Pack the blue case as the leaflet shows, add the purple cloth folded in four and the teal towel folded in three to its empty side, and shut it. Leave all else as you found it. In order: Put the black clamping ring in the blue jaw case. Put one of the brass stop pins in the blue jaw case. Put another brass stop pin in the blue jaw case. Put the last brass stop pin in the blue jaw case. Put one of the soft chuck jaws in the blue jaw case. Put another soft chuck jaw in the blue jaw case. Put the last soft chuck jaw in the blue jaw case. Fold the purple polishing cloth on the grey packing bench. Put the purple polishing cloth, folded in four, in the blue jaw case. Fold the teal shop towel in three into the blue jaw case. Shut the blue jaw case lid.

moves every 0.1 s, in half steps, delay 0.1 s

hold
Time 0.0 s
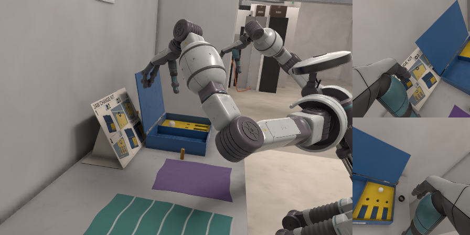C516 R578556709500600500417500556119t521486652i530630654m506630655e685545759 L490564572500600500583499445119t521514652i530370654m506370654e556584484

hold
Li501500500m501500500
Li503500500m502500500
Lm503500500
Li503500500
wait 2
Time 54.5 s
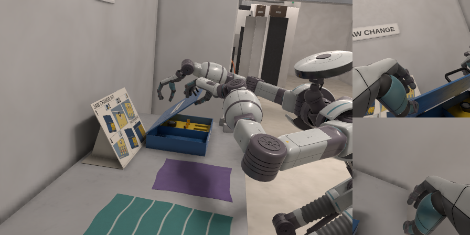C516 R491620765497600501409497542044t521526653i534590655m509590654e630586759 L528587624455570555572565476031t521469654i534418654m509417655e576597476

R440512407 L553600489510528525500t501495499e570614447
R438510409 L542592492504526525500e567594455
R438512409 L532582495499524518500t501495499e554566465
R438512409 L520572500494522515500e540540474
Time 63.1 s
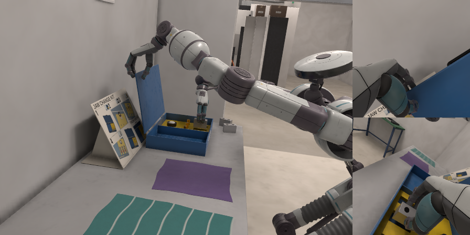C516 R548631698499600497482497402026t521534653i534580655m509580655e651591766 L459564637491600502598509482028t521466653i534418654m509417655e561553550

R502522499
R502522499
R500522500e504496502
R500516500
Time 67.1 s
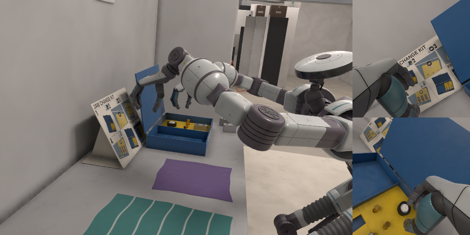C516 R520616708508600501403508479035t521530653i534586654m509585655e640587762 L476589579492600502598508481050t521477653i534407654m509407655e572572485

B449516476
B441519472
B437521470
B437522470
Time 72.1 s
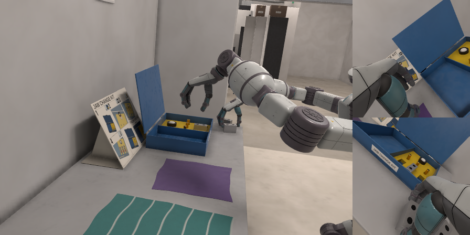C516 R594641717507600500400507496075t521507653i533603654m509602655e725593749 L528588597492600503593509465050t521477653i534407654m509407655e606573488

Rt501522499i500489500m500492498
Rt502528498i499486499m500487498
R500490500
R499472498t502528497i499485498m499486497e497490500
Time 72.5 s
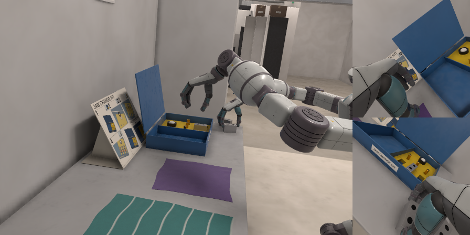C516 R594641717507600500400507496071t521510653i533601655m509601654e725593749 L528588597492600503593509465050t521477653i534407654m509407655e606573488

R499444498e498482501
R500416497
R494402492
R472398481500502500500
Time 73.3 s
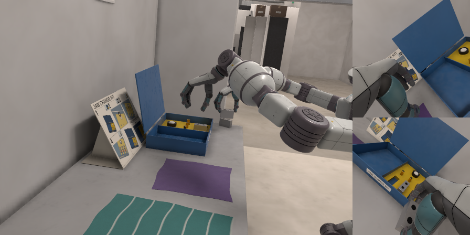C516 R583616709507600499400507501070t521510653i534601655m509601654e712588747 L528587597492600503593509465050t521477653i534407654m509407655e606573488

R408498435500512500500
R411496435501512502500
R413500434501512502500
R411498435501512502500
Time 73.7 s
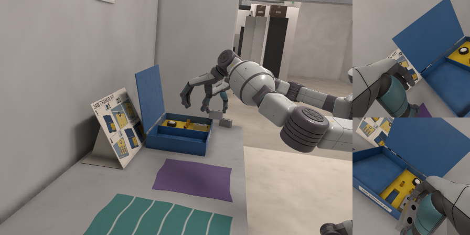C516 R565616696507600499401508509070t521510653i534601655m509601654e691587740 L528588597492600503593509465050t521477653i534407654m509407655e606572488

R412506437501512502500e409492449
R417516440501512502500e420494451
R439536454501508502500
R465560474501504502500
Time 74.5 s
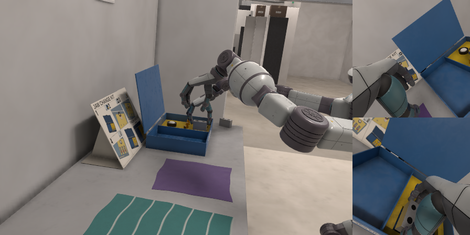C516 R544630681507600499402507518070t521510653i534601655m509601654e668591728 L528588597492600503593509465050t521477653i534407654m509407655e606573488

hold
hold
hold
R498506501
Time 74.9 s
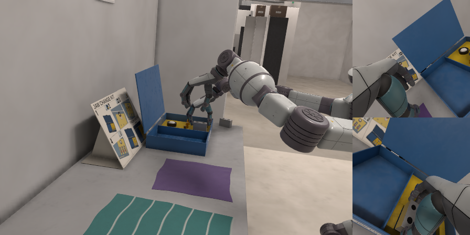C516 R544631681507600499402507518070t521510653i534601655m509601654e668592728 L528588597492600503593509465050t521477653i534407654m509407655e606573488

R497514502500500503500
R498522501e505504503
R498522501
R500522500
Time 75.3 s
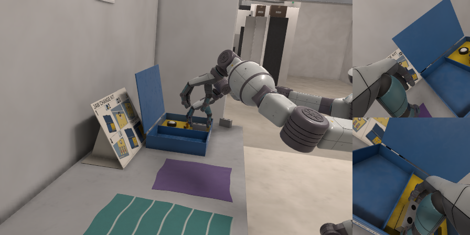C516 R544635682506600499402506518070t521510653i534601655m509601654e669593728 L528588597492600503593509465050t521477653i534407654m509407655e606573488

R500522500
R502516499
hold
Rt501528497m500487498
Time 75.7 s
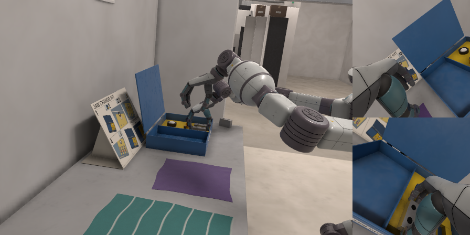C516 R544639681506600499402506518070t521510653i534601655m509601654e669594728 L528588597492600503593509465050t521477653i534407654m509407655e606572488

hold
R500496500
hold
R500498500t501521498i499489499m500490498
Rt500507500i500496500m500497500
R499498498t500499500i500501500m500501500
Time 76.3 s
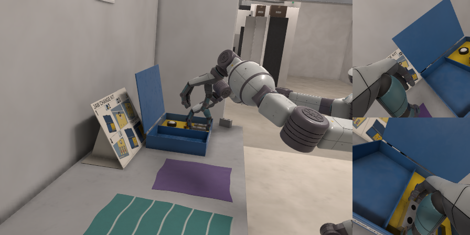C516 R544639682506600499402506518071t521510653i534601655m509601655e669594728 L528588597492600503593509465050t521477653i534407654m509407655e606572488

R497496500
R498492501t500499500i500501500m500501500
R500478500i500501500
R502464503t500499500i500503500m500503500
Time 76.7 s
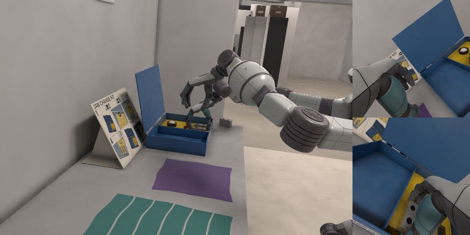C516 R544638682506600498402506518075t521508653i534602655m509603655e669594728 L528588597492600503593509465050t521477653i534407654m509407655e606572488

R515450519500502500500i500504500m500504500
R531450539500506500500t501500500i500504500e530472522
R551460564500512500500t501501500
R561478581499514498500
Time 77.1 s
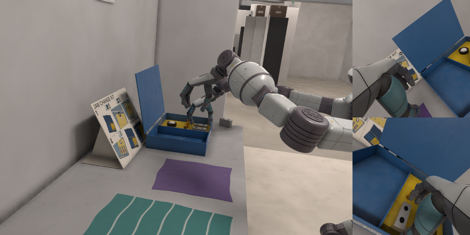C516 R546630685505600499402506520079t521507653i534606655m510606655e672591730 L528588597492600503593509465050t521477653i534407654m509407655e606573488

R566490588499516498500t500501500
R566494588499514498500
R565494586502514499500e577494536
R566496588500516497500e573492532
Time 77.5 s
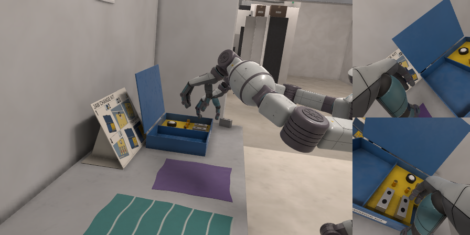C516 R559626702505600498405506530079t521508653i534607655m510607655e686590738 L528588597492600503593509465050t521477653i534407654m509407655e606573488

R566498588499516498500e573494529
R566502588499516498500e574498526
R566506588500514500500e574498523
R565506586502514499500
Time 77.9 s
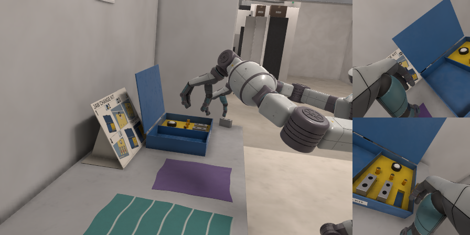C516 R573626719505600497409506540079t521508653i534607655m510607655e702589745 L528588597492600503593509465050t521477653i534407654m509407655e606573488

R566508588502516499500
R565508586499516498500
R561510581499514498500
R555510574499512498500
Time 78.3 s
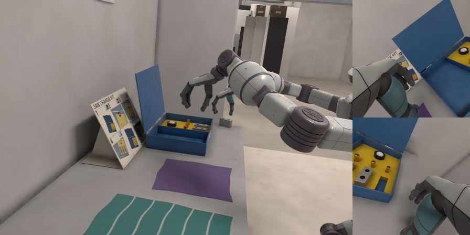C516 R586627737505600497413506550078t521508653i534607655m510607655e717589748 L528588597492600503593509465050t521477653i534407654m509407655e606572488

R540508555502510499500
R526504536
R512502516500502500500
hold
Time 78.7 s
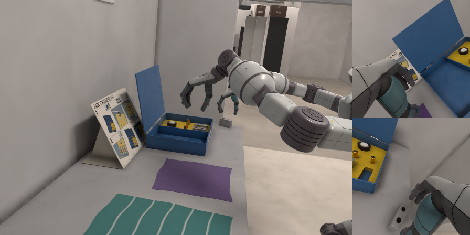C516 R595628748505600496417507555078t521508653i534607655m510607655e727589750 L528587597492600503593509465050t521477653i534407654m509407655e606572488

hold
hold
R490512490502502499500t500497500i500504500m500504500
R481526482502504499500t500495500i500505500m500506500
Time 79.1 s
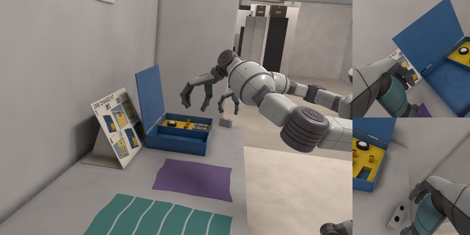C516 R596628749505600496417507556079t521508653i534607655m510607655e728589750 L528588597492600503593509465050t521477653i534407654m509407655e606572488

R480544480t500496500e480506498
R486552486500502500500e492504499
R494548492
R498538497
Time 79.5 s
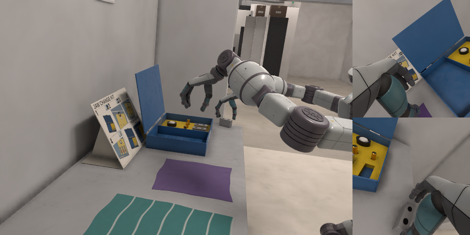C516 R592637746506600496418507557088t521504653i534612655m510612655e724590749 L528588597492600503593509465050t521477653i534407654m509407655e606572488

R500522500
hold
hold
hold
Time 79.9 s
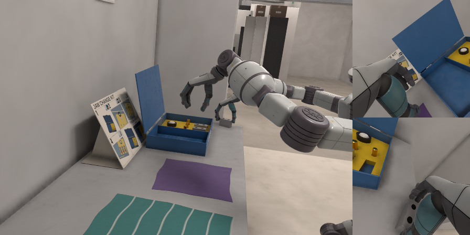C516 R592641746506600496418507557088t521504653i534612655m510613655e725591749 L528588597492600503593509465050t521477653i534407654m509407655e606572488

Rt500503500i500497500m499497500
Rt500505500i500495500m499495500
hold
Rt500504500i500495500m500495500
Rt500499500i500495500m500495500
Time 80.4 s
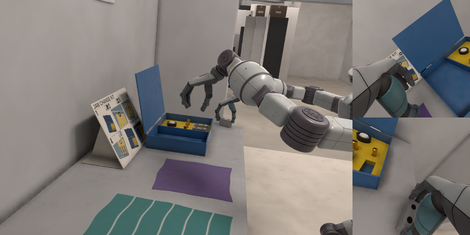C516 R592641746506600496418507557080t521508653i534607655m509608655e725591749 L528588597492600503593509465050t521477653i534407654m509407655e606572488

Ri500495500m500495500
Ri500495500m500495500
Ri500499500m500495500
Rt500501500m500499499
Rt500511500i499496500m500496499
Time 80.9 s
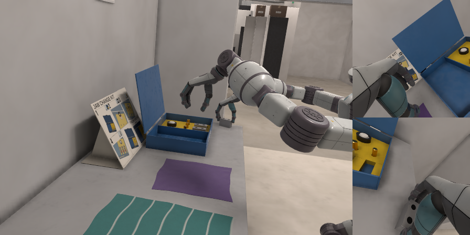C516 R592641746506600496418507557075t521507653i534602655m509602655e725591749 L528588597492600503593509465050t521477653i534407654m509407655e606572488

Rt501522499i499491499m500492498
Rt501528498i499487499m500488498
R498488501
R498470501t502528497i499485498m500486497
R499442498t502527497
R500412497
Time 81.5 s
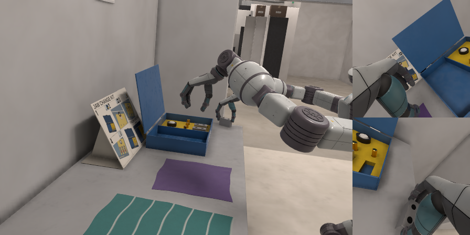C516 R592639746506600496418507557071t521510653i534601655m509601654e724591749 L528588597492600503593509465050t521477653i534407654m509407655e606572488

R491396492500498500500
R474398480500494500500e463476496
R449422461500486500500
R427454446500478500500
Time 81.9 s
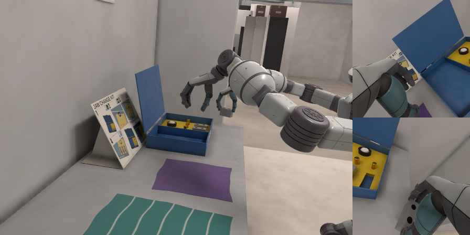C516 R590621744505600496417507556070t521510653i534601654m509601654e720588749 L528587597492600503593509465050t521477653i534407654m509407655e606573488

R413482434500472500500
R410496431500472500500
R410496431501472502500
R410496431501472502500
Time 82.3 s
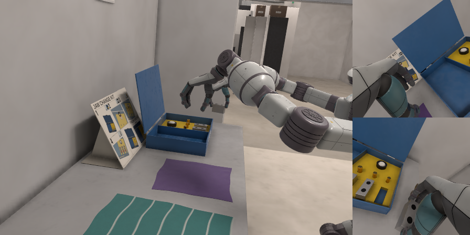C516 R574616732507600497409507541070t521510653i534601654m509601654e704586745 L528588597492600503593509465050t521477653i534407654m509407655e606573488

R411502432501472502500e417498466
R415514434501474502500e424500465
R435534449501480502500e442510472
R462560471e470524485
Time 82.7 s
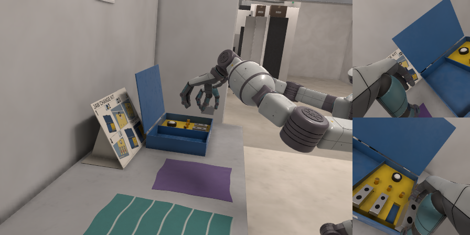C516 R556617719507600499403507523070t521510653i534601654m509601654e686586738 L528587597492600503593509465050t521477653i534407654m509407655e606572488

R487566493e496524498
R500558500e508522504
R503532500e508514504
R502512499e504506502
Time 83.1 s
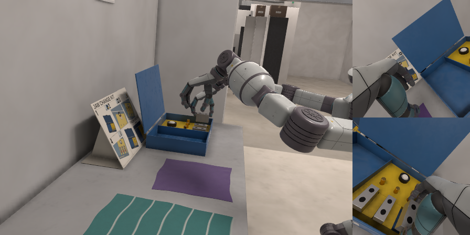C516 R551629715507600499402507518070t521510653i534601654m509601654e682591736 L528588597492600503593509465050t521477653i534407654m509407655e606573488

R500500500e504500502
hold
hold
hold
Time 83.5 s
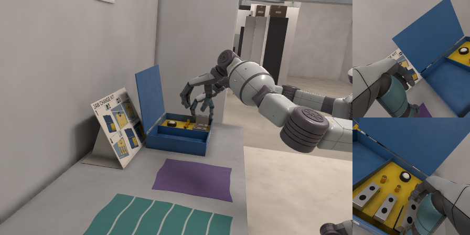C516 R551631715506600499402506518070t521510653i534601654m509601654e683591737 L528588597492600503593509465050t521477653i534407654m509407655e606573488

hold
R502496499
hold
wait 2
R498508501500498500500
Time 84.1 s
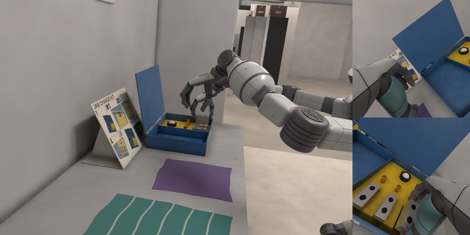C516 R551631715506600499402507518070t521510653i534601654m509601654e683591737 L528588597492600503593509465050t521477653i534407654m509407655e606573488

R496518501
R497524500
R500524500
R500526500
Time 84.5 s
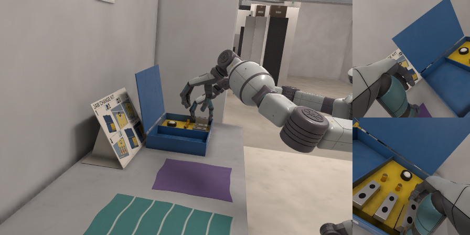C516 R550634715507600499402507518070t521510653i534601654m509601654e683593737 L528588597492600503593509465050t521477653i534407654m509407655e606573488

R500526500
R500518500
hold
hold
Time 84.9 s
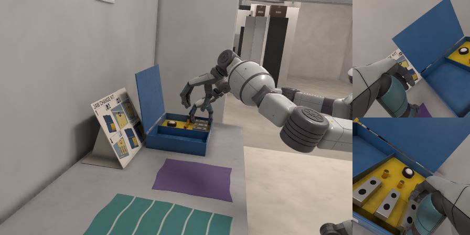C516 R550639715506600499402507517070t521510653i534601654m509601654e683595737 L528588597492600503593509465050t521477653i534407654m509407655e606573488

hold
Rt501514499i500493499m499493499 L513508485
Rt500499500i500499500m500499500 L525518467500498500500
R499496498i500501500m500501500 L544532443499496498500
